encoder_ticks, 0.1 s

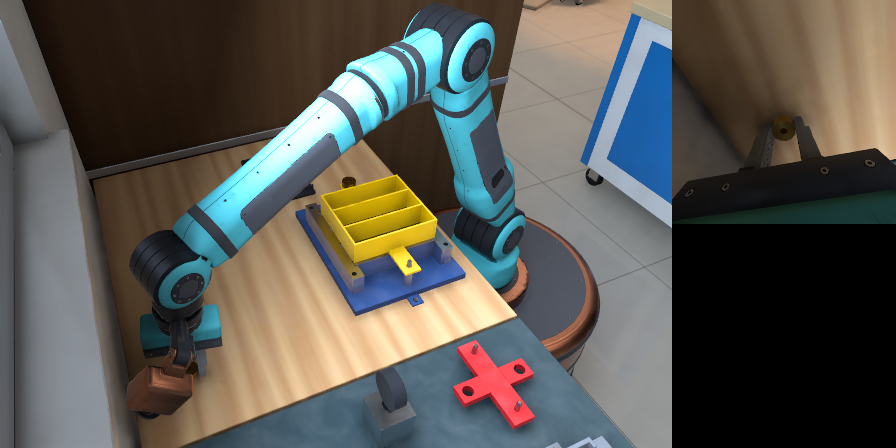R joints 4 22 89 -2 65 -63, 867 -58 16, 6 -4 -100, -87 50 -7, 29. Camera 1054 467 765, -53 -54 -66, -71 70 0
2089,2295,3061,2025,2792,1330,29

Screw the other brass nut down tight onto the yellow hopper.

2088,2274,3043,2030,2830,1272,20
